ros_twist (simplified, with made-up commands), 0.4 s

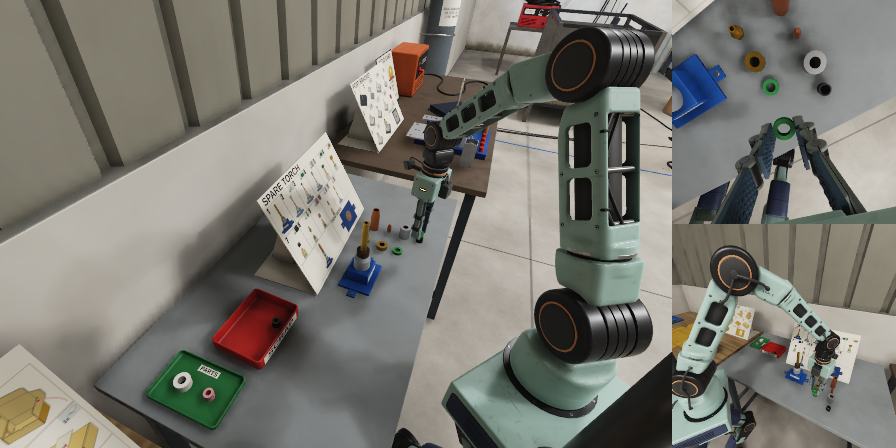R 483 -100 112, 0 1 -100, 39 -92 -1, 27. Base. Camera -54 491 721, 68 -40 -62, -49 -87 3

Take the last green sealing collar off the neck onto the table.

twist: {linear: {x: 0.001, y: -0.004, z: -0.181}, angular: {x: 0.00, y: 0.00, z: 0.00}}
gripper: {position: 0.022}
cmd_vel: {linear: {x: 0.000, y: 0.000}, angular: {z: 0.000}}
